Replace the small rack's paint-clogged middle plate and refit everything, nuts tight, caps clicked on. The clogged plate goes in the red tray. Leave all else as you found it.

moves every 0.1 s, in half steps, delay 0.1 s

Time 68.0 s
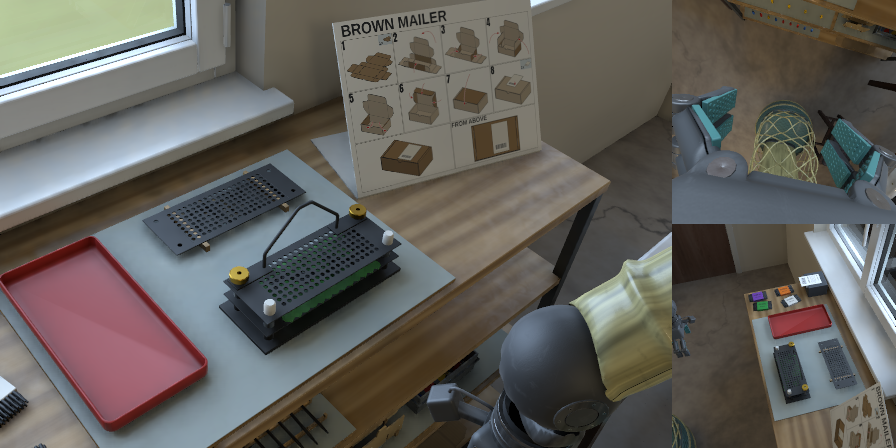C541 R550656328500600500577500564112e639516332

hold
B504500502
B513500509
B526500517
B538501525
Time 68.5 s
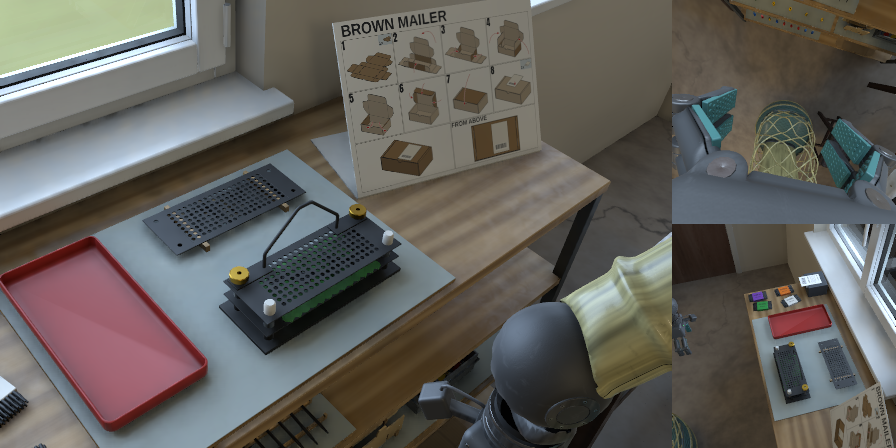C541 R547655329499600500575500566112e636515334

R496502501 B548501532
B556502536
B560502540
B562502540
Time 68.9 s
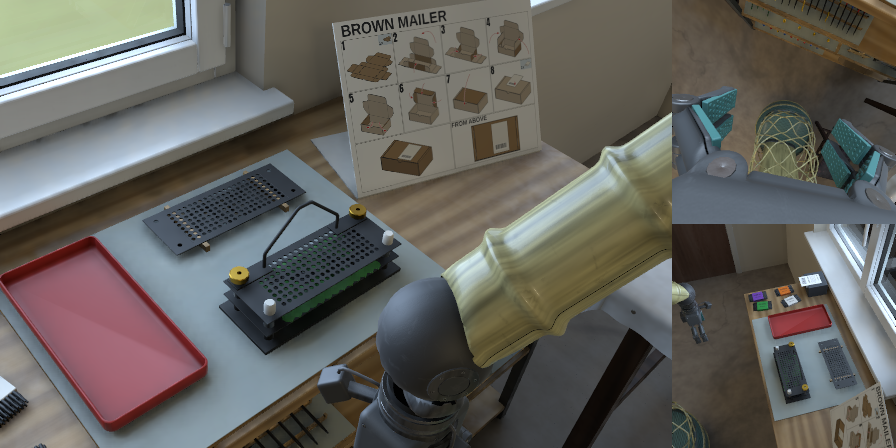C541 R524655333500600500568500573112e616515346

B561502539
B556502537
B549502532
B540501524
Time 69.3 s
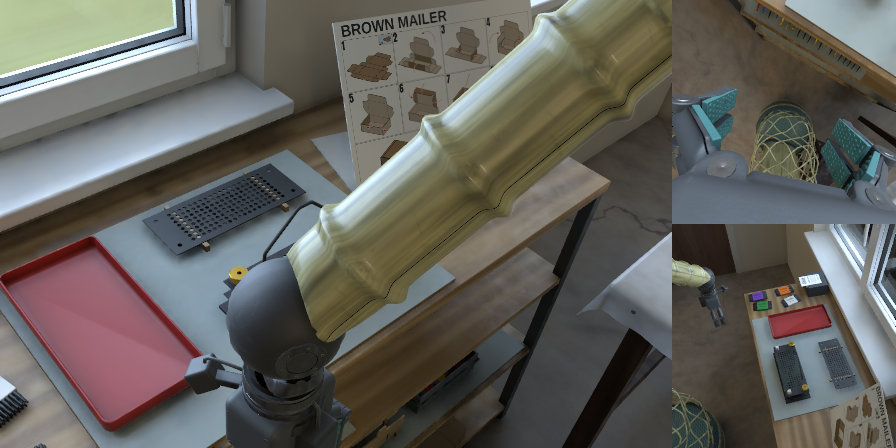C541 R498656335500600500559500580112e587516359

B528501516
R503498501 B514500509
hold
hold
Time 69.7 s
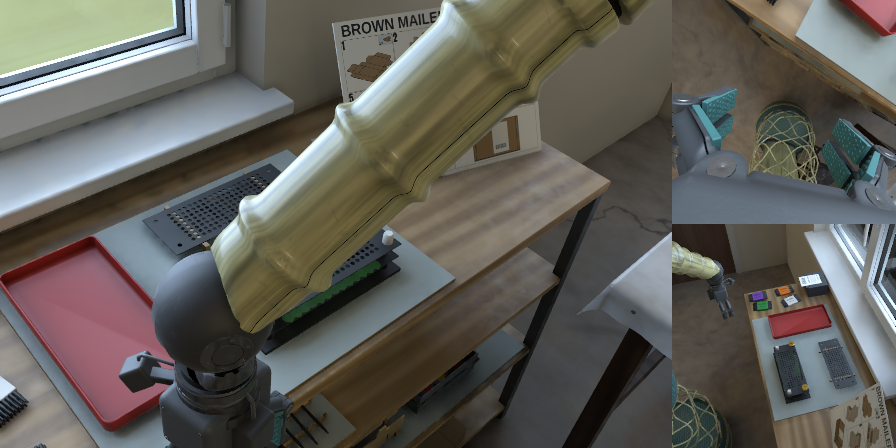C541 R488656336500600500556500583112e573516364

hold
hold
hold
hold
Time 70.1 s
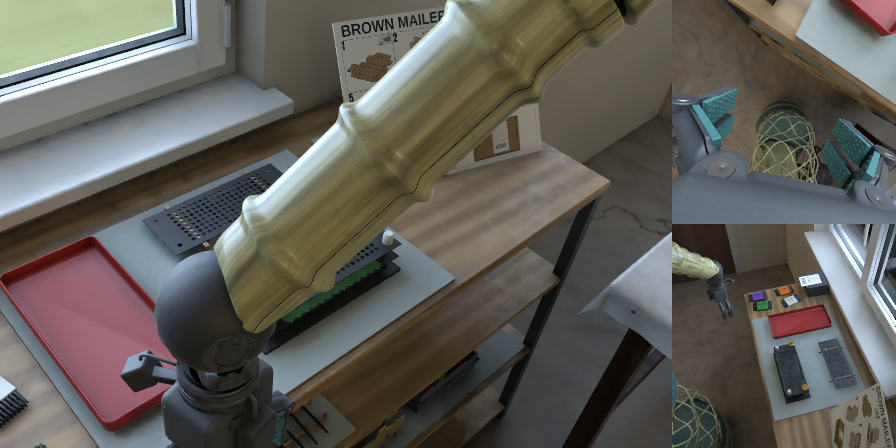C541 R488656336500600500556500583112e573516364

hold
hold
R502500520500516500500
R504498541500534500500
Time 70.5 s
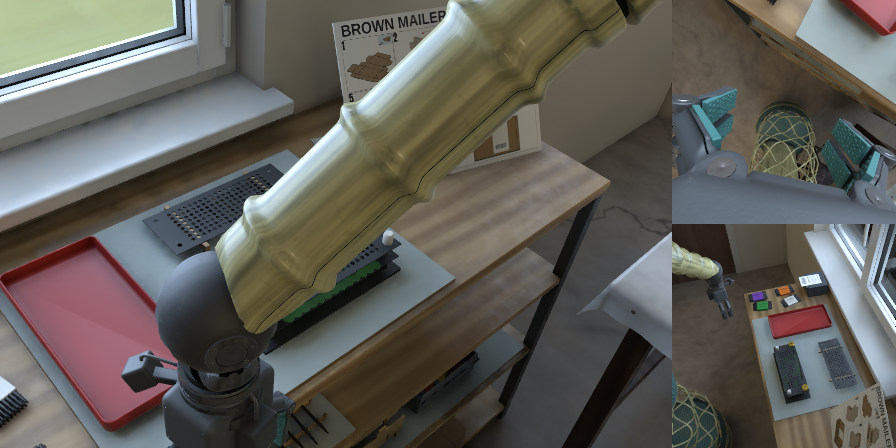C541 R489656336500600500557500582112e573516364

R507496567500548500500
R508498587500560500500
R508496598500566500500
R507494601500566500500e513494500
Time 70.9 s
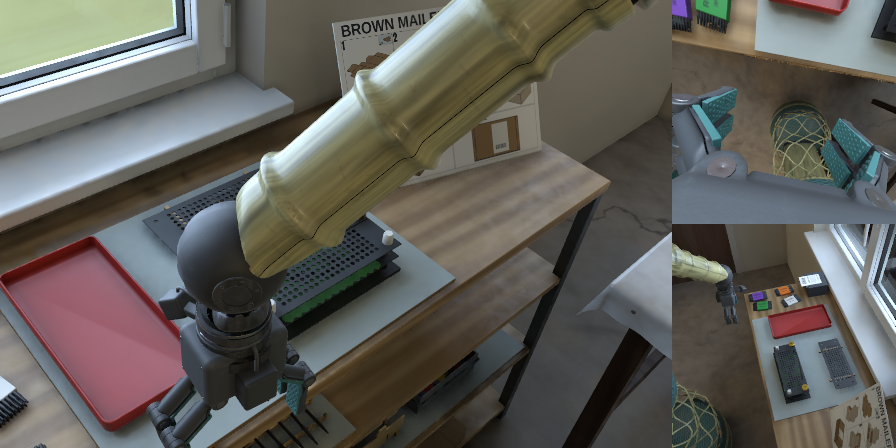C541 R490655352500600500585500553112e576514363

R508494603502566499500e510496501
R509494604502566499500e505498497
R508492603502566499500e502498495
R508492603502566499500e497500495
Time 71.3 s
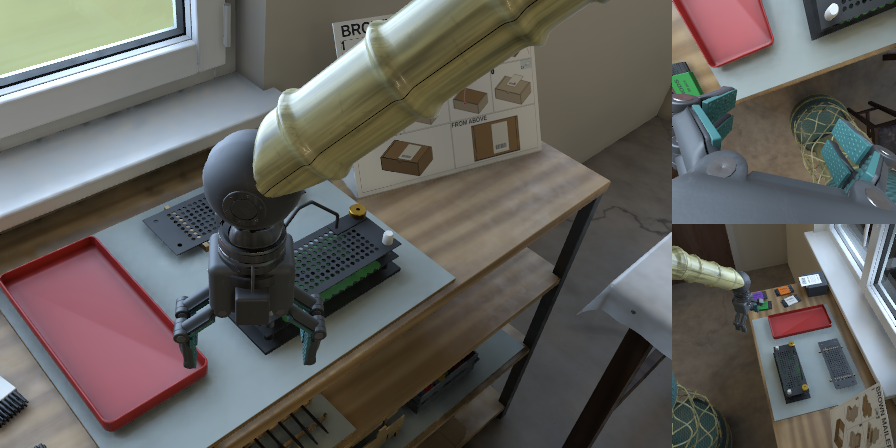C541 R492654375500600499600500505112e579513364

R508492603500566500500
R508494603500566500500
R507492596502566499500
R506494586502564499500
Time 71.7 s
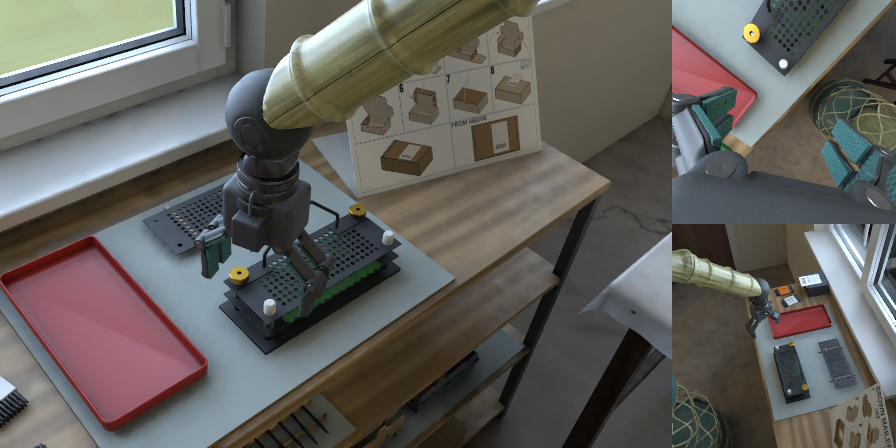C541 R494652398500600499590499456112e578513364

R506496565502554499500
R504496545503538501500
R501498522503520501500
R500498504
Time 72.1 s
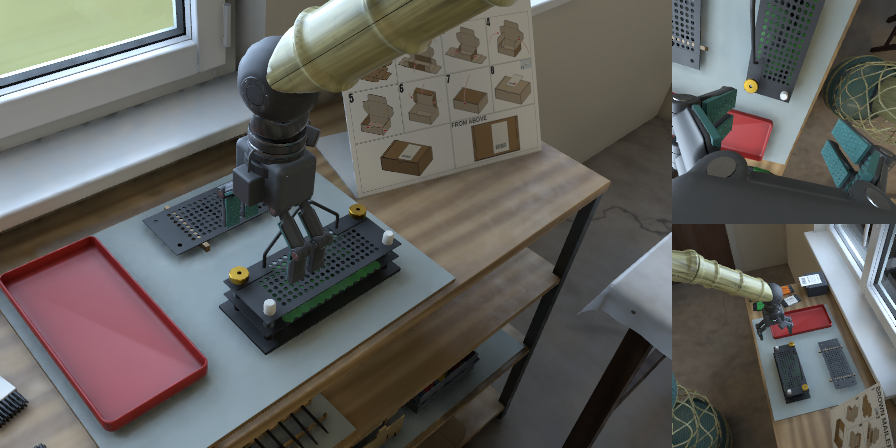C541 R495651411500600499568500427112e574515362

hold
hold
R502518499500500500460
R502538499500500500460
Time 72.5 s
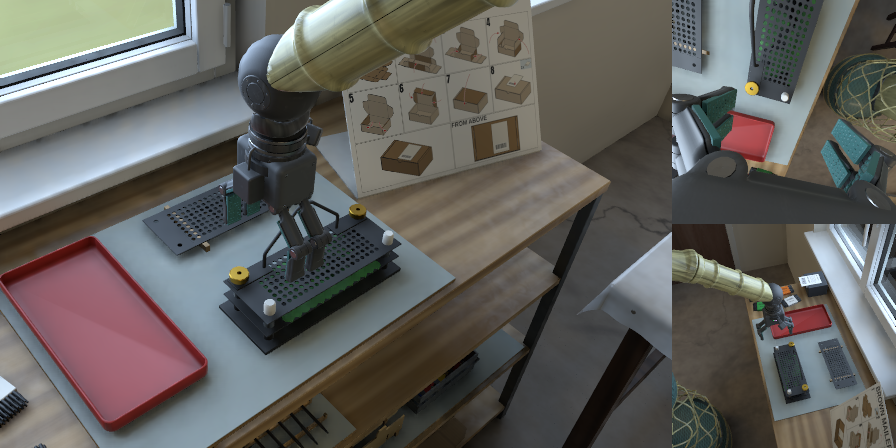C541 R495652411500600500567500426112e573515362

R500562500502500499460e468520520
R502578499502500499460
R502574499500500500460
R500564500500500500465
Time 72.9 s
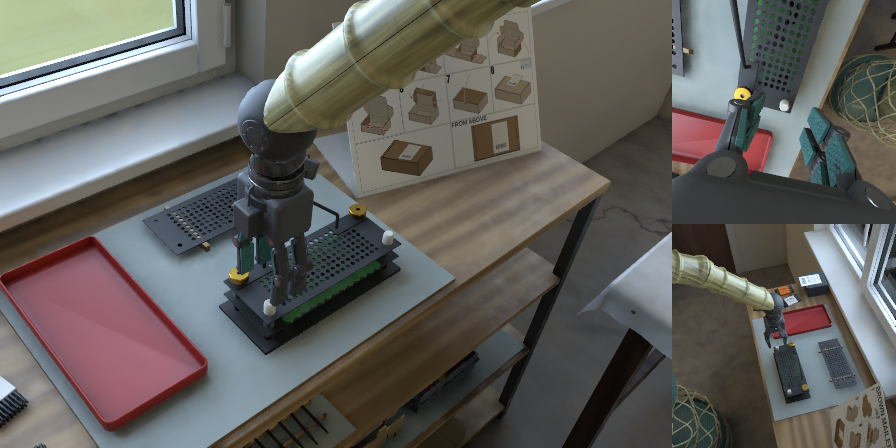C541 R496666411500600500567500426046e567519366

R500556500
R499550498
R500532500
R502516499
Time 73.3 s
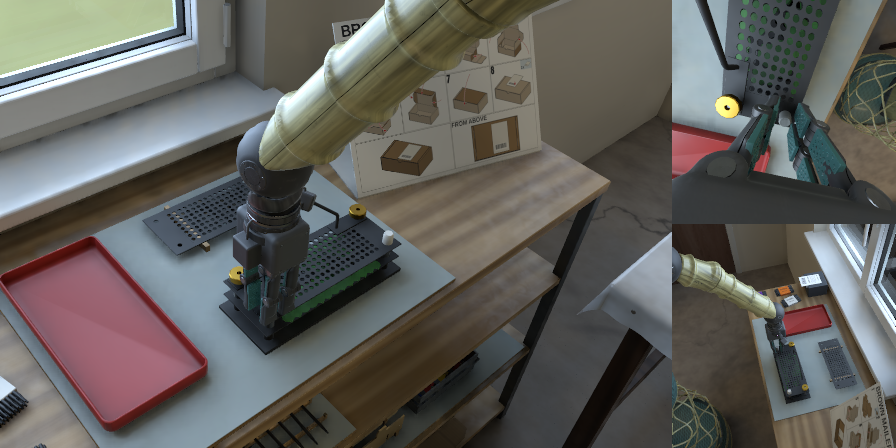C541 R495678411501600500567500426022e559525369

hold
hold
R502506499500500500490
R502506499500500500490
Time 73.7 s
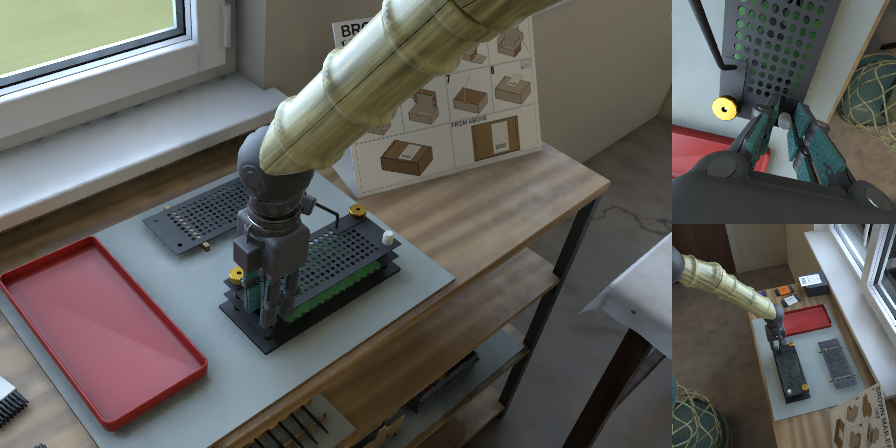C541 R495678411500600501567500426022e558525370

R500506500499500498490
R498504501500500500487
hold
hold
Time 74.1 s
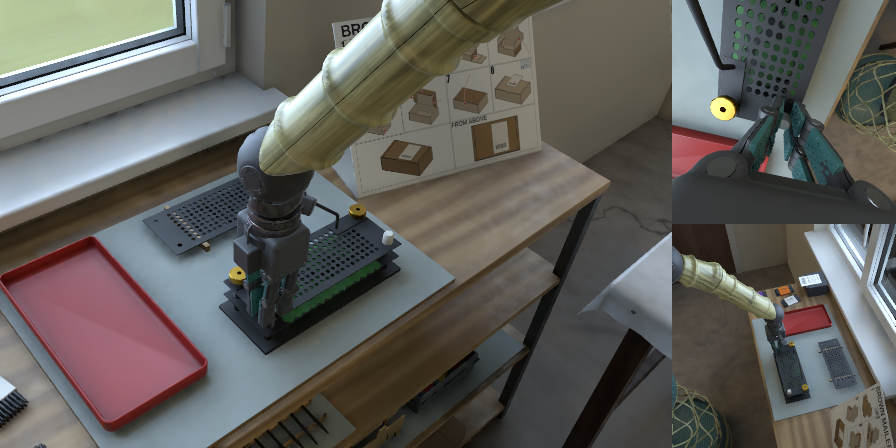C541 R496678411500600500567500426012e558526370

R499504503498500501500
R501502502496500505500
R501502502495500507500
R501500502493500508500
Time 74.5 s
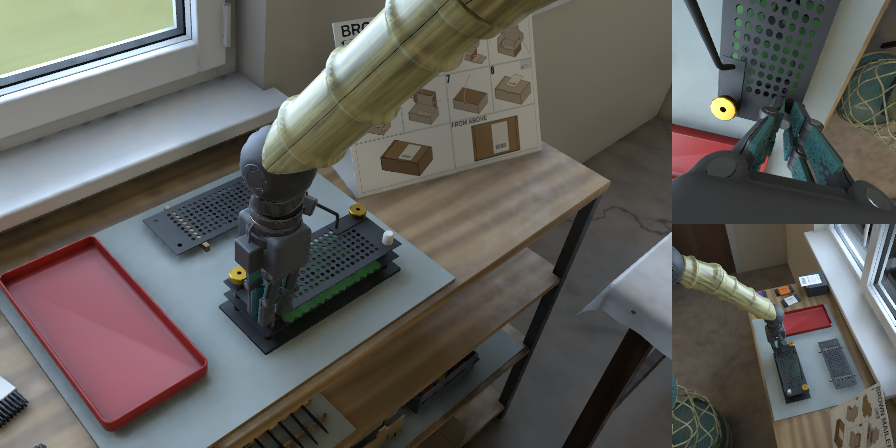C541 R496678411499600499567500426011e559525371

R501502502492500507500
hold
hold
R498498501502500499500
